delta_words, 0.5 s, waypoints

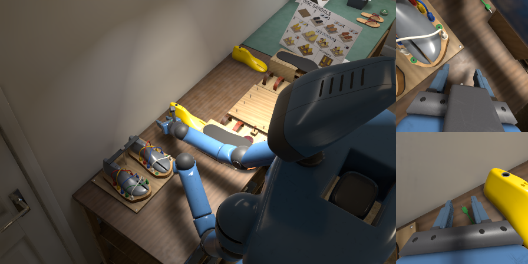R -168 1415 1337, -46 48 75, 85 1 52, 43. L -56 1399 1023, -4 88 47, 100 0 9, 60. Base. Camera 2285, 0 75 67, 100 0 0

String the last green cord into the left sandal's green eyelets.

R down 4 away 2 tipright 1 L right 2 away 1 tipaway 0 B500500500
